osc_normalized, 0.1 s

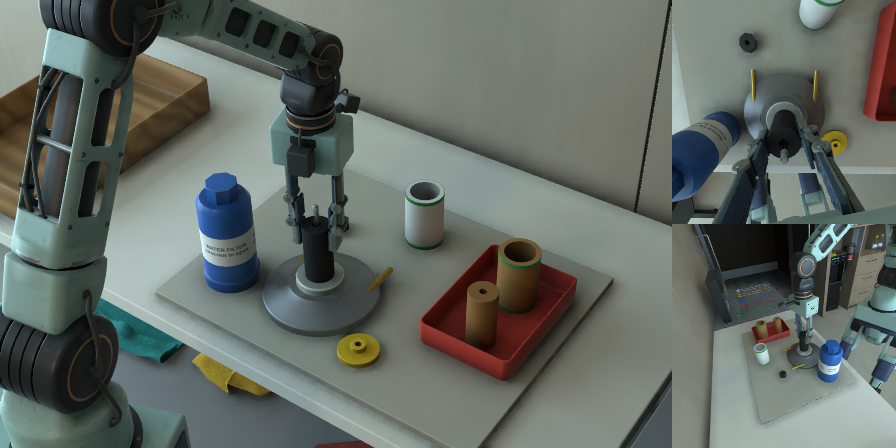R 463 -152 133, -1 1 -100, -8 -100 -1, 40. Base. Camera -664 -538 1116, 74 23 -63, 27 -96 -4

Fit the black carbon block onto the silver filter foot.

[0.000, 0.000, 0.000, 0.000, 0.000, 0.000, -0.16, 0.000, 0.000, 0.000]
